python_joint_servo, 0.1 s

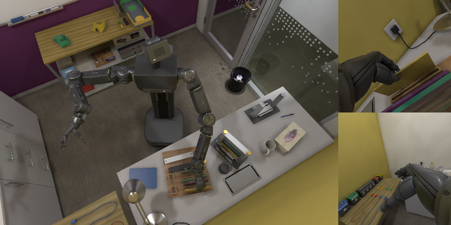R joints 90 85 -72 119 38 -60 118, 562 -403 1296, 80 28 -53, 47 -84 26, 81, tips 13 -10 103, 18 89 104, 3 90 105, -11 90 102, -24 88 86. L joints 55 29 -68 48 17 -32 62, 718 297 859, 27 5 -96, -94 -21 -27, 1, tips 12 -31 104, 21 -45 106, 5 -46 105, -9 -34 48, -18 -34 43. Torso joints 800. Base. Camera 834 133 2291, -43 -4 -90, -4 100 -2
right.servo_j([1.577, 1.486, -1.253, 2.080, 0.659, -1.053, 2.055])
right.gripper.move(0.081)
right.move_thumb(0.013, -0.010, 0.103)
right.move_index(0.018, 0.089, 0.104)
right.move_middle(0.003, 0.090, 0.105)
right.move_ring(-0.011, 0.090, 0.102)
right.move_little(-0.024, 0.088, 0.086)
left.servo_j([0.952, 0.507, -1.192, 0.840, 0.302, -0.560, 1.083])
left.gripper.move(0.001)
left.move_thumb(0.012, -0.031, 0.104)
left.move_index(0.021, -0.045, 0.106)
left.move_middle(0.005, -0.046, 0.105)
left.move_ring(-0.009, -0.034, 0.048)
left.move_little(-0.018, -0.034, 0.043)
torso.move(0.800)
base.move(0.000, 0.000, 0.000)

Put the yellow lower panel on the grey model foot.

right.servo_j([1.574, 1.487, -1.255, 2.082, 0.655, -1.051, 2.060])
left.servo_j([1.019, 0.611, -1.215, 1.045, 0.392, -0.701, 1.053])
left.gripper.move(0.000)
left.move_thumb(0.013, -0.045, 0.099)
left.move_index(0.018, -0.037, 0.103)
left.move_middle(0.004, -0.040, 0.102)
left.move_ring(-0.008, -0.035, 0.048)
left.move_little(-0.018, -0.035, 0.043)
torso.move(0.802)
